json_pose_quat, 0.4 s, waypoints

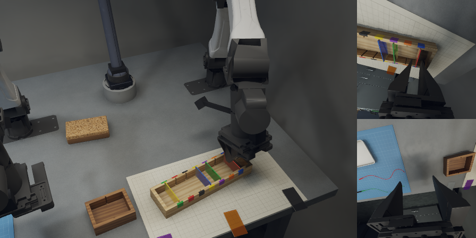R 397 -293 114, -1 5 -100, -5 100 5, 75. L 404 161 50, 21 2 -98, -17 99 -2, 20. Camera 871 -176 656, -69 30 -66, 39 92 0
{"right": {"position": [0.397, -0.293, 0.114], "rotation": [0.003, 0.024, -0.999, -0.024], "gripper": 0.075}, "left": {"position": [0.404, 0.161, 0.050], "rotation": [0.108, -0.086, 0.990, -0.001], "gripper": 0.020}}

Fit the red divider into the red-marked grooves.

{"left": {"position": [0.401, 0.161, 0.030], "rotation": [0.082, -0.085, 0.993, 0.009]}}
